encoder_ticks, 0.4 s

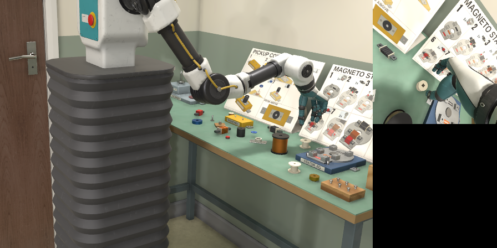R joints 28 11 79 16 -70 -9, 588 -294 100, 0 0 -100, 99 12 0, 58, tips 15 10 124, 24 83 126, 6 84 125, -10 40 66, -22 39 60. Torso joints 445. Base. Camera -696 -1421 569, 54 79 -29, 83 -56 3
2361,2171,2951,2228,1248,1942,58,15,10,124,24,83,126,6,84,125,-10,40,66,-22,39,60,445,0,0,2048

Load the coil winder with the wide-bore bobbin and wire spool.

2369,2166,2938,2224,1252,1940,58,15,10,124,24,84,126,7,83,125,-10,40,66,-21,40,60,445,0,0,2048
